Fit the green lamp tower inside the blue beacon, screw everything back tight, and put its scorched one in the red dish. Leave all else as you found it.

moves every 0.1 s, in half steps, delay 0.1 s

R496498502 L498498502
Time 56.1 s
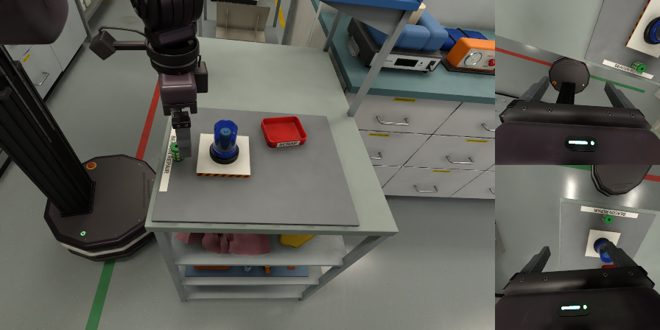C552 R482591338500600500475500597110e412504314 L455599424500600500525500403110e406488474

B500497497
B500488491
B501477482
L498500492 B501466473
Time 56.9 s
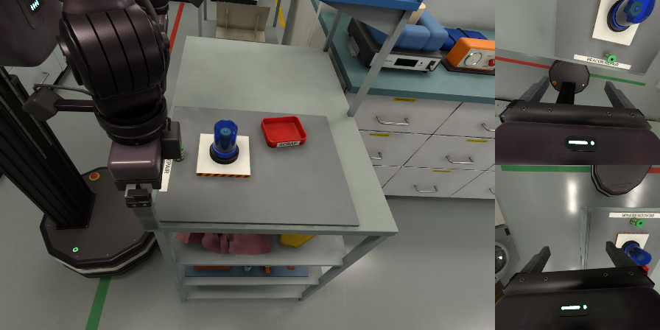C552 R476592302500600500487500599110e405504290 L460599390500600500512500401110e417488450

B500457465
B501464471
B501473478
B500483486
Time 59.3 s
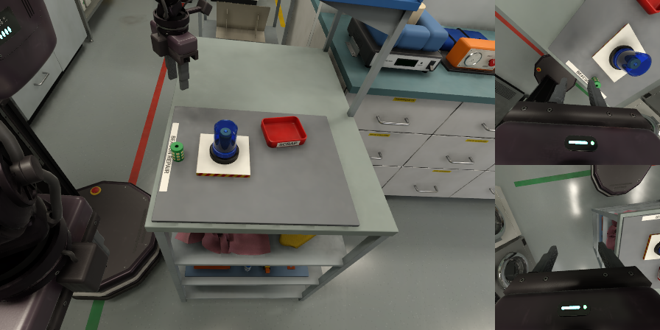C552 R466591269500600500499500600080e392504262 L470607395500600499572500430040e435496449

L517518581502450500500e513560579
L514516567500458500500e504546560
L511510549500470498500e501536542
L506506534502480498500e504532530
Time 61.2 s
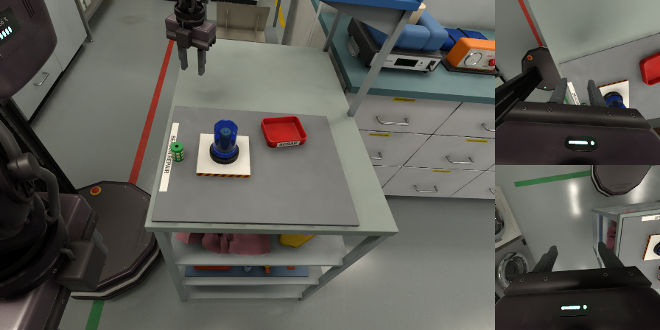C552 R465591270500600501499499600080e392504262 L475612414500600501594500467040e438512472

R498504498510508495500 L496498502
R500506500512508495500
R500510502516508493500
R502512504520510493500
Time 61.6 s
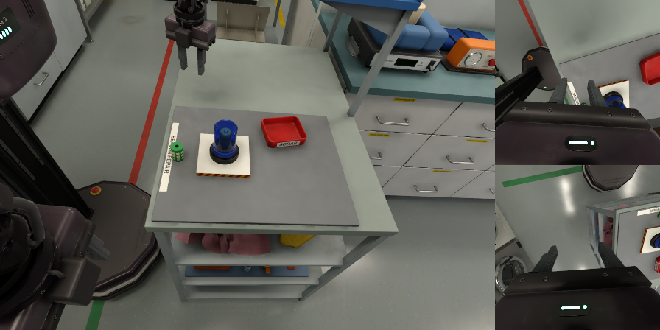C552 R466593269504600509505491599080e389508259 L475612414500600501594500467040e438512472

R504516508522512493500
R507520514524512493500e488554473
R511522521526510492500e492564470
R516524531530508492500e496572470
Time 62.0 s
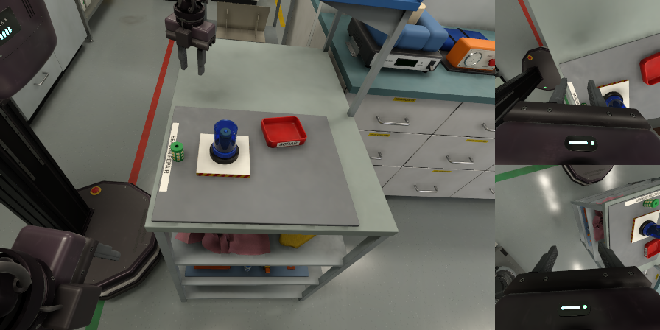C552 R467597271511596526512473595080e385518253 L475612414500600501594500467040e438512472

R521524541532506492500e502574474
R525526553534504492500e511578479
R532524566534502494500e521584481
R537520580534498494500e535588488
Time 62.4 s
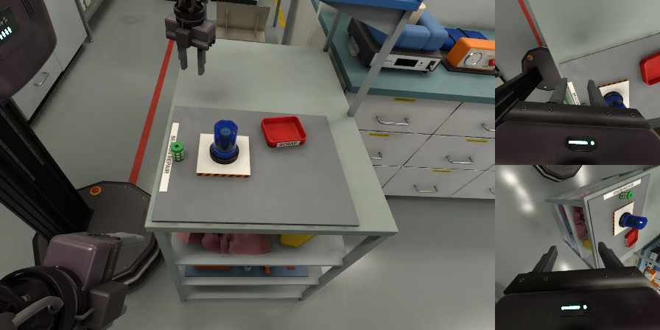C552 R473603281518586548514449585080e384534248 L475612414500600501594500467040e438512472

R540516594534494496500e544586493
R541510608534492496500e554582501
R540504620532488498500e569576508
R540492630528482498500e583566519
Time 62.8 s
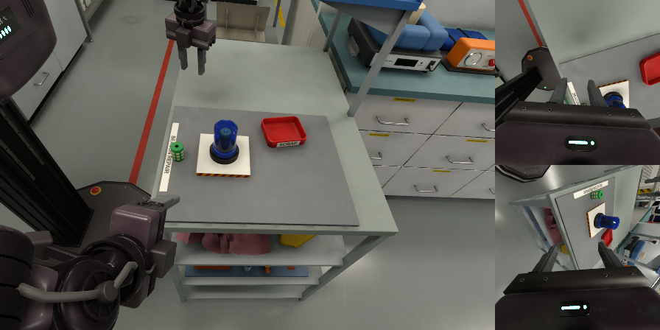C552 R483606302517570569509429570080e393552246 L475611414500600501594500467040e438512472

R537484644524478500500e598552528
R527484645518476503500e600534536
R515484637512476505500e599518542
R504484634504476508500e599504550
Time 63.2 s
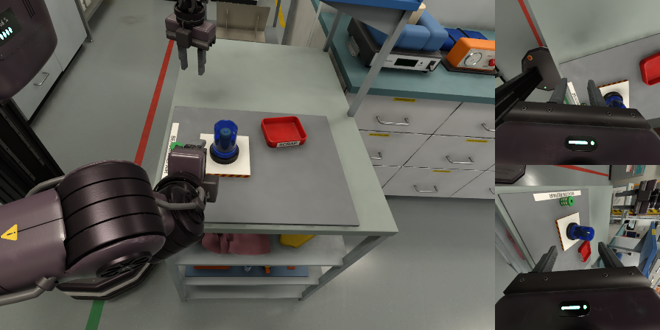C552 R490604332503558582499418558080e413563252 L475612414500600501594500467040e437512472

R494486627497474508500e598488558
R489490617491474509500e594476566
R485492605484476507500e589464571
R482494593478478503500e579448573
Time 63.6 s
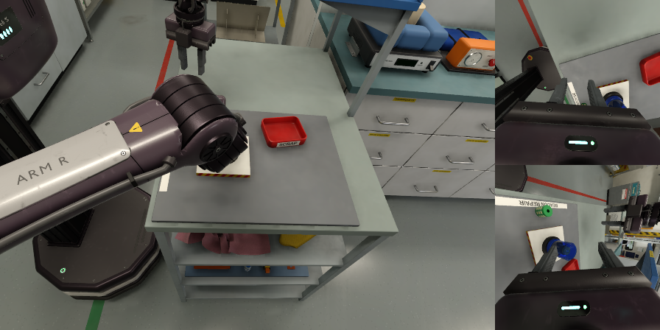C552 R490602360482560578493420560080e434561264 L475612414500600501594500467040e438512472

R483498579474482500500e569436572
R486500561470484498500e557428577
R491502545468486494500e547430575
R498504530465490492500e535426578
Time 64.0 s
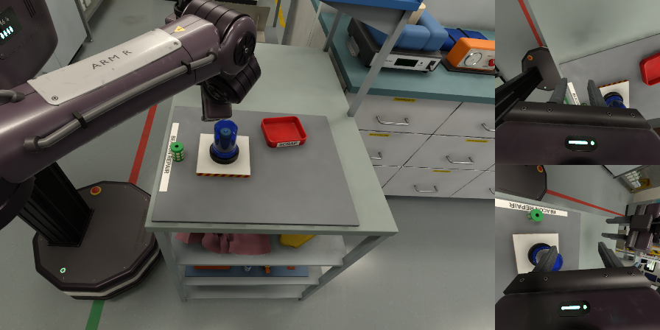C552 R487602376472575560484435574080e449547279 L475612415500600501594500467040e438512472

R503504518465494490500e523422575
R510500507465496486500e513424573
R516496497465498484500e507432572
R519494489467500484500e500440566
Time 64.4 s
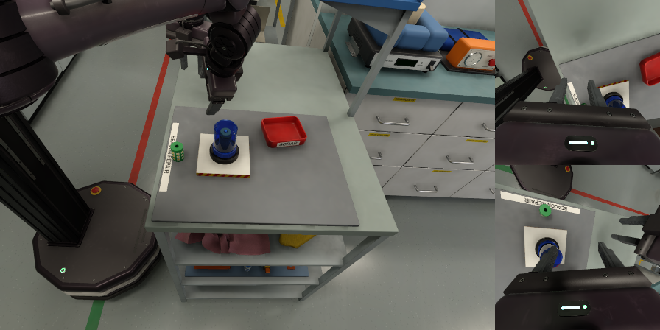C552 R489603379477590536475459588080e454530295 L475612415500600501594500467040e437512472

R523490485471502484500e494442563
R525486480473504484500e490448557
R523484479475504486500e487456553
R523482481479504485500e487464547
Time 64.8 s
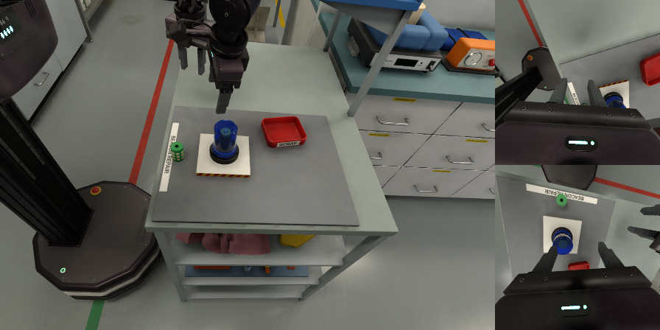C552 R495600376489598515474482595080e453517308 L475612415500600500594500467040e438512472

R521482483483504487500e488470539
R515484483485504489500e490478533
R511486485489502491500e492484527
R507490490494502494500
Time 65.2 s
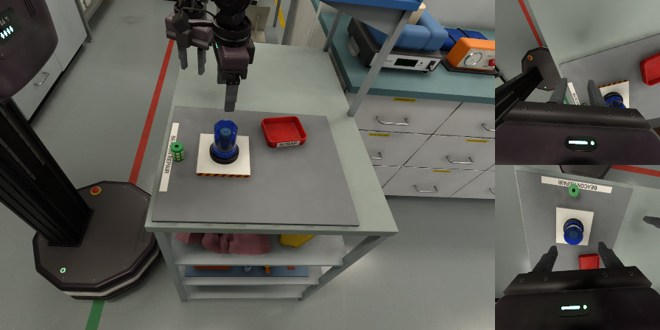C552 R499597372498600502476497597080e450510316 L475612415500600500594500467040e437512472

R504494494496502496500
hold
hold
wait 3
R498500494
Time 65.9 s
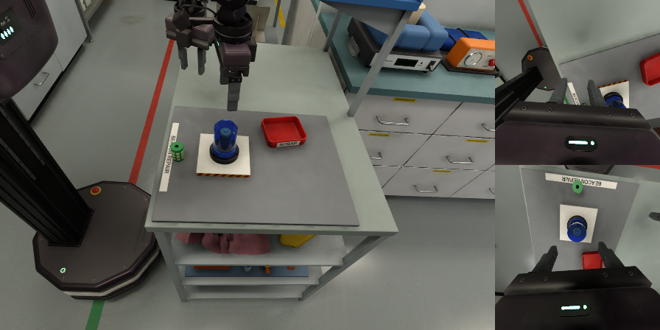C552 R501596371500600500477500597080e449508318 L475612415500600500594500467040e437512472

hold
hold
hold
R498516498
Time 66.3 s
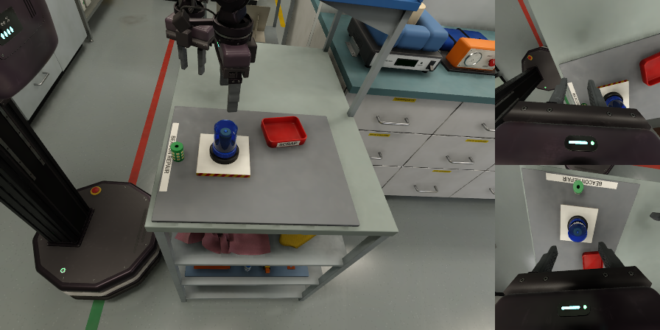C552 R501596371500600500477500597080e449508317 L475612415500600500594500467040e437512472

R498536498
R498558496
R498574498502498502500e530552494
R498584498
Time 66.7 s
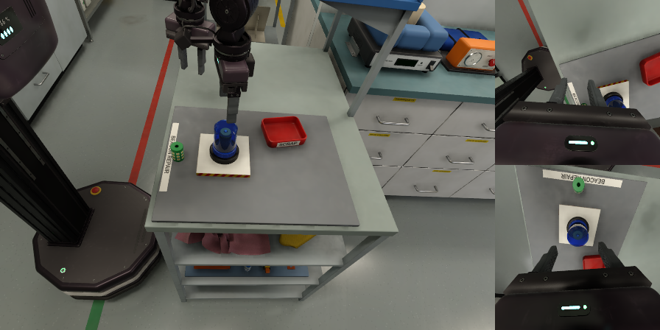C552 R501606370500600500476500597080e451512316 L475612415500600500594500467040e437512472

R498584498e528560500
R496576498e524560500
R496566498500500498500
R498550498
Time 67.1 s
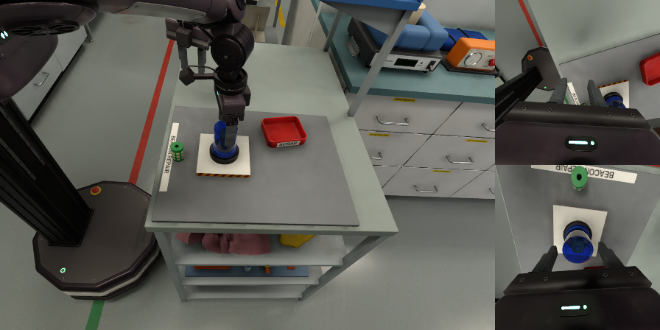C552 R501624370499600500476499597080e457525315 L475612415500600500594500467040e437512472

R498532500
R498514500
R498504498
hold
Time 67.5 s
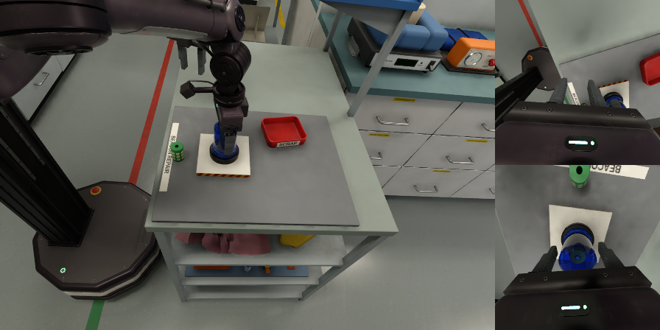C552 R501631371500600500476500597080e459530316 L475612415500600500594500467040e437512472

R496498498500500500470
hold
hold
hold
hold
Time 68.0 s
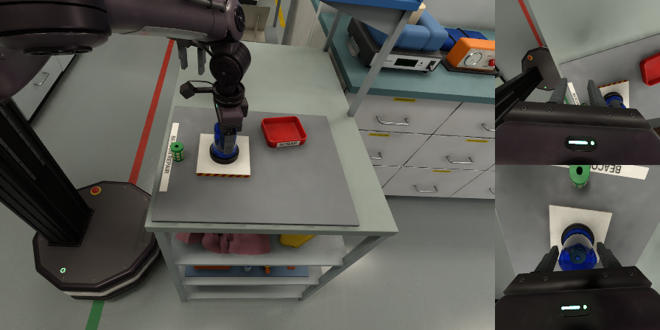C552 R501631370500600500476500597067e459530316 L475612415500600500594500467040e437512472

hold
hold
hold
R498498498500500500493
R498498498500500500504
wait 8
R500498498
hold
hold
R500496498500468500500
R500496498500432500500
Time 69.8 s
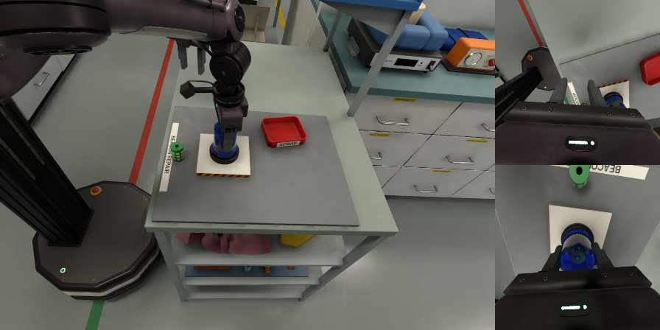C552 R501631371499600500476500597057e459530316 L475612415500600500594500467040e437512472

R500496498500408500500e493476518
R500496498500396500500
R500496498500390500500e497490510
R500496498500390500500e500502504
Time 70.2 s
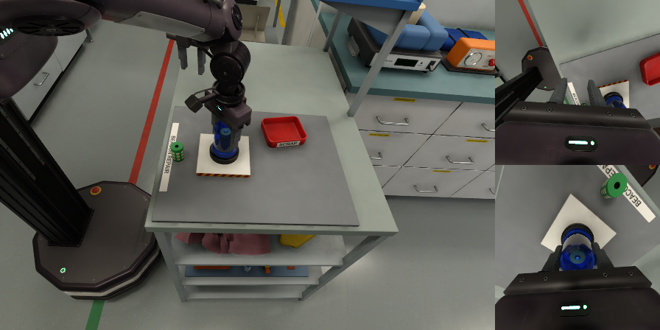C552 R501631370500600500423500564057e457526319 L475612415500600500594500467040e437512472

R498496498500390500500e502504504
R498496498500390500500e502504504
R498496498500390500500
R498496498500392500500e499498508
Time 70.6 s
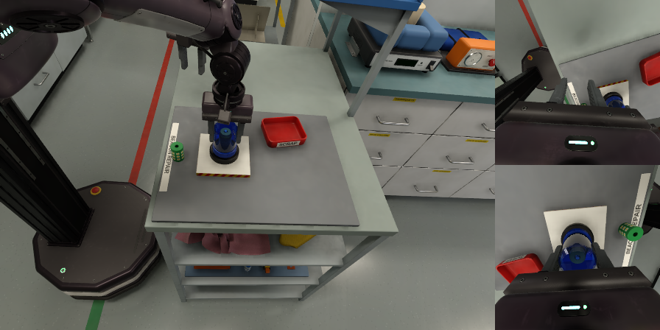C552 R501631370500600500401500485057e457526318 L475612415500600500594500467040e437512472

R498496498500392500500e502506504
R498496498500392500500e502504506
R498496498500390500500e500500506
R498496498500392500500e502506504
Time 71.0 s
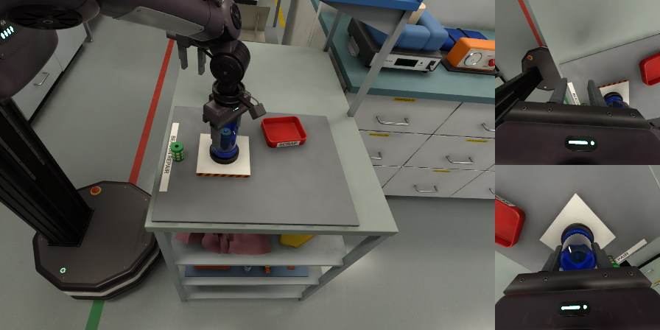C552 R501630371500600500444500417057e457525319 L475612415500600500594500467040e437512472

R498496498500392500500e502506504
R498496498500390500500e500500506
R498496496500390500500e500500506
R498496496498392500500e502506504
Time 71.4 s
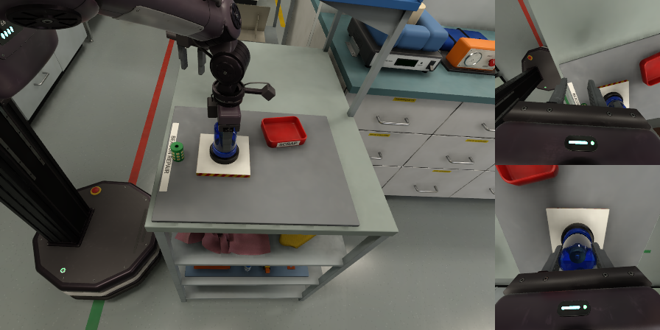C552 R501630371500600500524500403057e457525319 L475612415500600500594500467040e437512472

R498496496498392500500e502506504
R498496496500392500500e500500506
R498496496500392500500e501500508
R498496496500390500500e502504504
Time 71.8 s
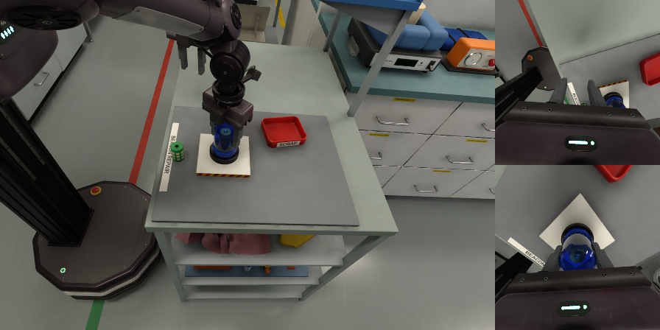C552 R501630371500600500588500453057e457525318 L475612415500600500594500467040e437512472

R498496496500390500500e502504504
R498496496500392500500e500502506
R498496496500392500500e500502506
R500496496500394500500
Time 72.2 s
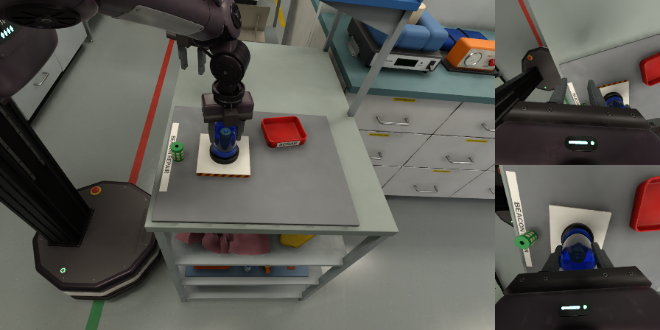C552 R501630371500600501594500533057e457525318 L475612415500600500594500467040e437512472

R500496496500404500500
R500496496500422498510
R500496496500454500500
hold
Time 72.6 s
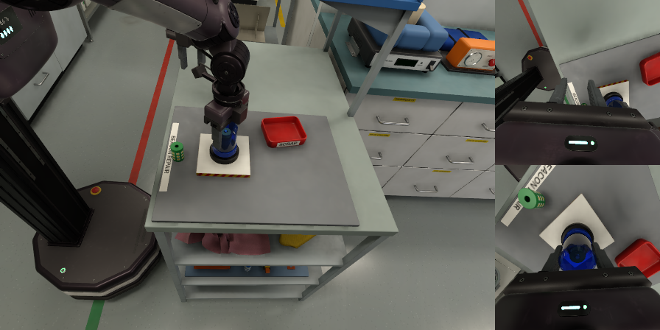C552 R501630371500600500549500587057e456521321 L475612415500600500594500467040e437512472

hold
R496500498500504500500
R496500500500526500500
R496500500500554500500
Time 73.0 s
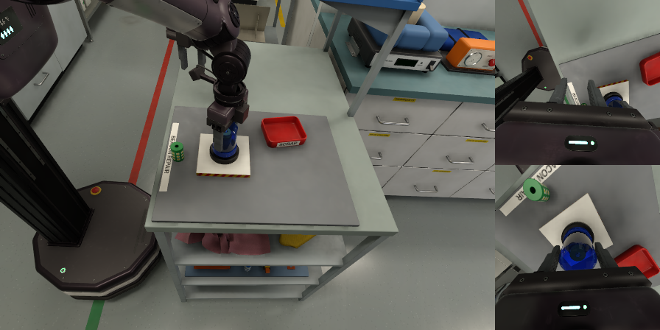C552 R501630370500600500544500590067e456521321 L475612415500600500594500467040e438512472

R498500498500580498500
R498498498500598498500
R498498498500606500500
R498498498500608500500
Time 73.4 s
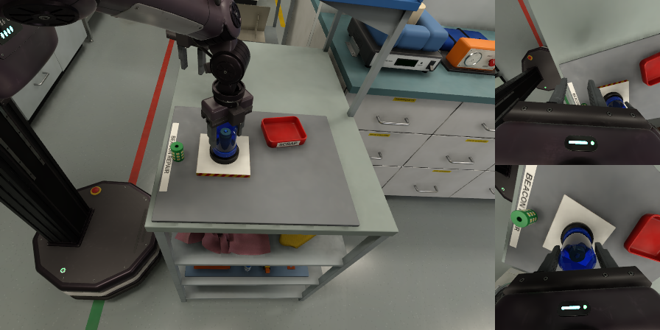C552 R501630371500600500585500552067e457525318 L475612415500600500594500467040e437512472

R498500498500608500500
R496500498500608500500
R496498498500610500500
R498498498500608500500
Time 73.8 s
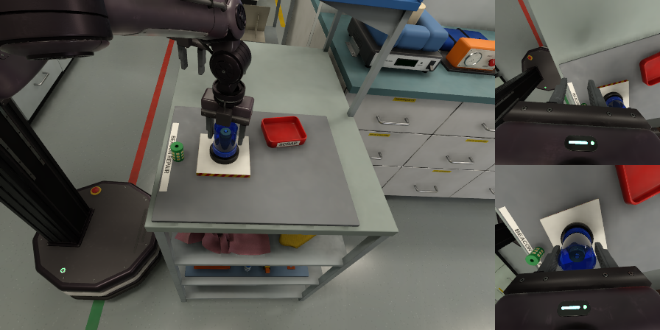C552 R501630371500600500596500472067e459532315 L475612415500600500594500467040e437512472

R498500498500608498500e504520498
R498498498500608498500e502508502
R496498498500608500500e500500504
R498498498500610500500e500502504
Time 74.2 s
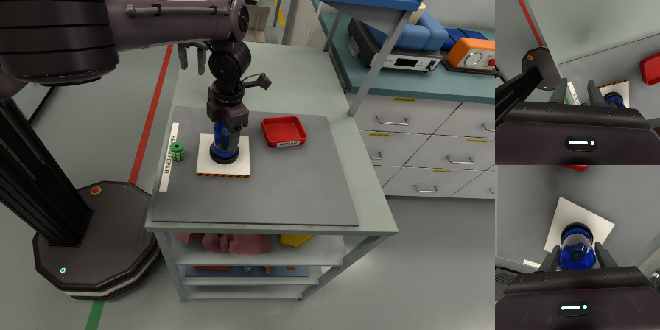C552 R501630370500600500544499410067e460536313 L475612415500600500594500467040e437512472

R498498500500608500500e501502508
R498500500500608500500e500502506
R498500498500608500500e502506508
R498498498500608500500e500500504
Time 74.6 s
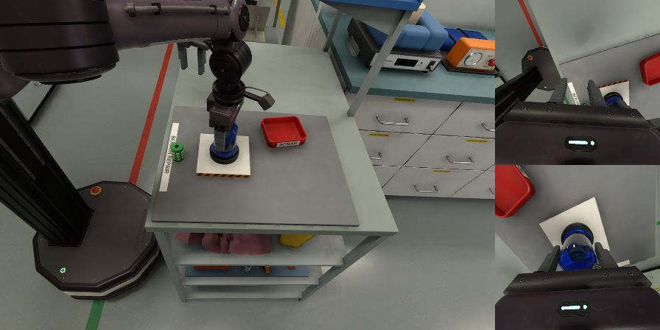C552 R501630371500600500462500407067e460536314 L475612415500600500594500467040e437512472

R496498498500608500500e500502502
R496498498500608500500e500500504
R498500498500610500500e502506506
R498498498500610500500e502506506
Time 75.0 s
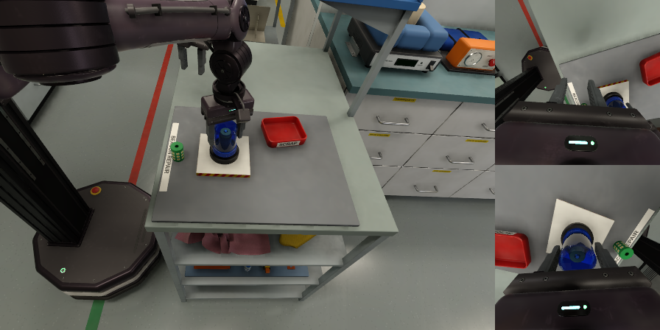C552 R501630370500600500406499465067e460536313 L475612415500600500594500467040e437512472

R498498498500608500500e500500504
R498498498500608500500e500502502
R496500498500608500500e500500504
R498500498500608500500e500502502
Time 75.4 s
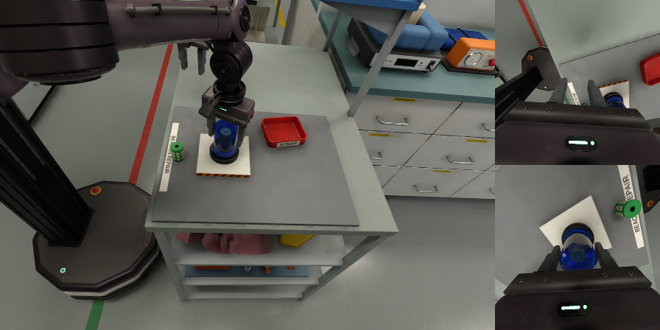C552 R501630370499600500411499546067e460536313 L475612415500600500594500467040e437512472

R498498500500610500500e500502504
R498498500500606500500
R498498498500588500500
R498500498500566500500
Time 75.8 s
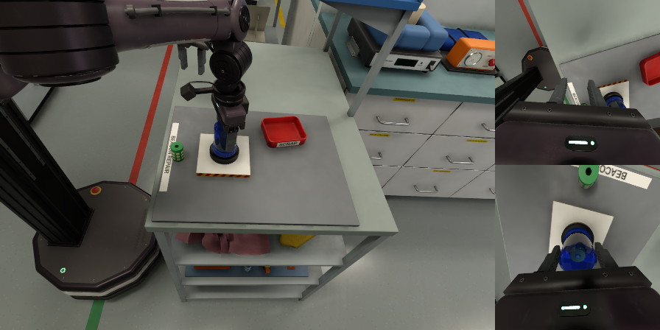C552 R501630371500600500474500597067e460537313 L475612415500600500594500467040e437512472

R498498498500536500500
R496498498
hold
hold
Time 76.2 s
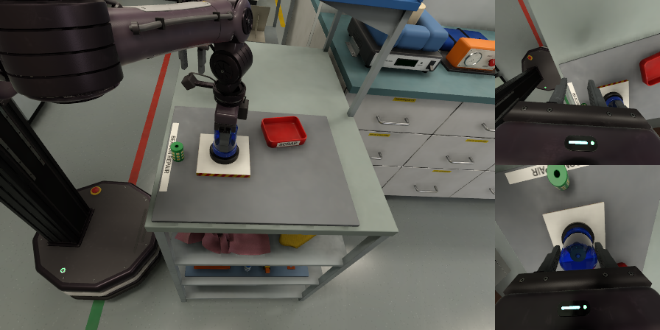C552 R501630370500600500505500600067e460539312 L475612415500600500594500467040e437512472

R498498500500500500484
hold
hold
hold
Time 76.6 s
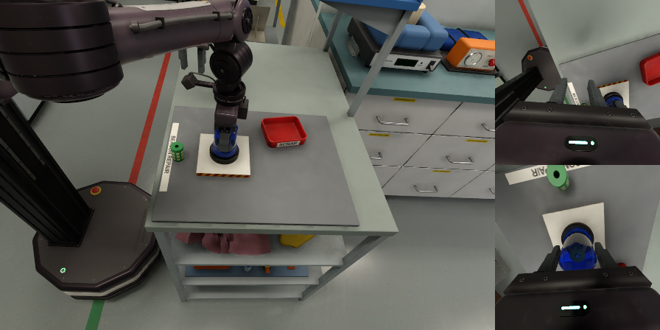C552 R501630371499600500505500600067e460539312 L475612415500600500594500467040e437512472

hold
hold
R498498498500496500500
R498498498500474500493
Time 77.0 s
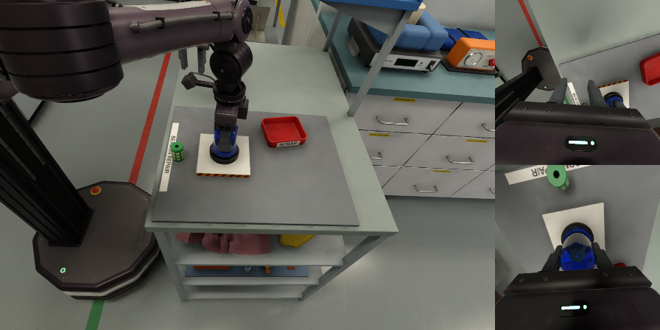C552 R501630371499600500505500600057e460539312 L475612415500600500594500467040e437512472

R498498498500448500504e499484508
R498498498500420500500
R498498498500400500500
R498498496500394500500e495474514
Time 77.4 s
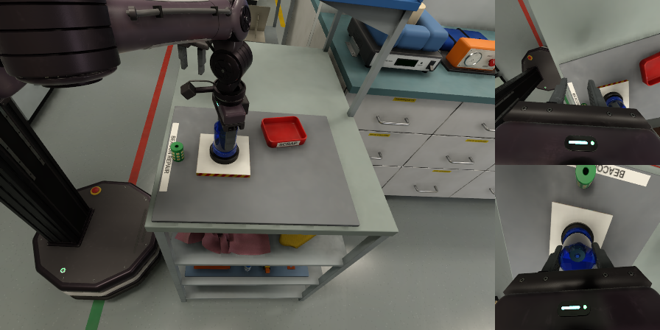C552 R501630371499600500458500591057e460536313 L475612415500600500594500467040e438512472

R498498496500392500500
R498498496500392500500
R498498496500392500500e493472518
R498498496500392500500
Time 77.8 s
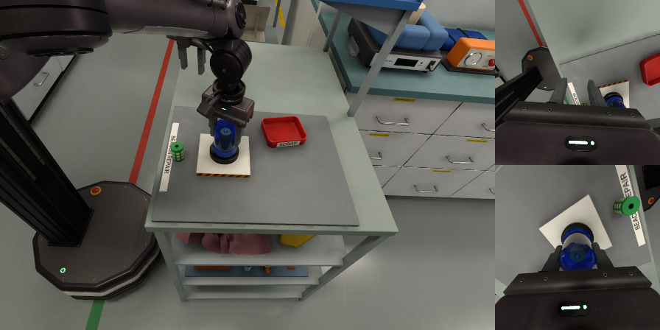C552 R501630371500600500405500531057e459531316 L475612415500600500594500467040e437512472

R498498496500390500500
R498498496500390500500
R498498496500392500500e501498508
R500498496500392500500
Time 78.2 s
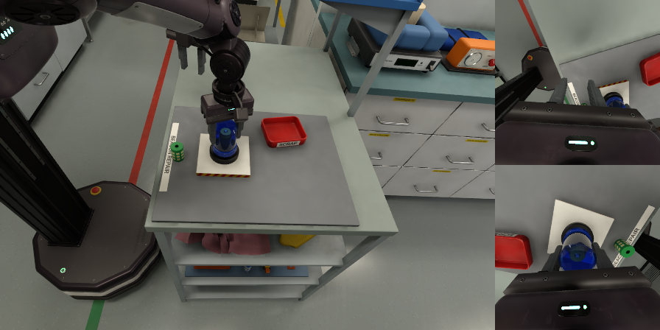C552 R501630371500600500414500450057e457524319 L475612415500600500594500467040e437512472

R500498496500392500500e500500506
R500498496500392500500e502506502
R500498496500392500500e504510502
R500498496500390500500e502504504
